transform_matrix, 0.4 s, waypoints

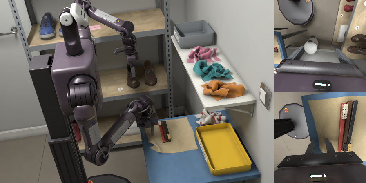R 345 -25 28, 1 0 -100, 100 -2 1, 34. L 320 400 181, 0 0 -100, 0 100 0, 110. Base. Camera 240 -1318 1207, 4 82 -57, 99 -12 -9
right matrix: 0.021 1.000 0.005 0.345 1.000 -0.021 -0.003 -0.025 -0.003 0.005 -1.000 0.028; gripper: 0.034
left matrix: -1.000 0.000 -0.003 0.320 0.000 1.000 -0.002 0.400 0.003 -0.002 -1.000 0.181; gripper: 0.110
base: 0.000 0.000 0.000

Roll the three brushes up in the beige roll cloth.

right matrix: 0.021 1.000 0.005 0.346 1.000 -0.021 -0.003 -0.028 -0.003 0.005 -1.000 0.039
